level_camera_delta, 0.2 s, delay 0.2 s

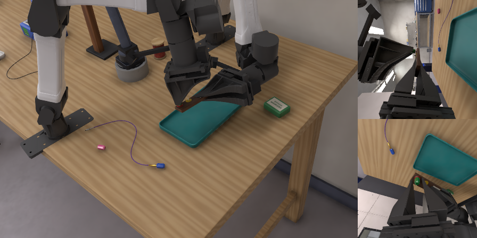R -64 598 698, 15 97 -18, 15 16 98, 23. L -12 622 724, -81 2 -59, 15 97 -18, 7. Camera 1533, -7 69 72, 99 10 0

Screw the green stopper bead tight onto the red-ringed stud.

R501501500484401519500 L500500500500500500493
